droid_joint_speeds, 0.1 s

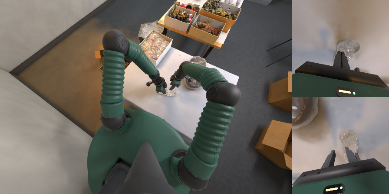R joints -13 55 20 79 -15 48 -76, 522 51 42, -4 8 -100, -94 -35 0, 40. L joints 28 47 36 122 -8 8 -66, 455 77 20, 15 -40 -90, 94 35 0, 2. Torso joints 576. Camera 79 31 787, 31 19 -93, 53 -85 0

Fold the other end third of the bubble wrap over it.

[-0.05, 0.13, -0.04, 0.02, -0.03, -0.16, 0.04, 0.64, 0.01, 0.00, 0.01, 0.01, 0.00, -0.01, 0.00, 1.00, 0.000]
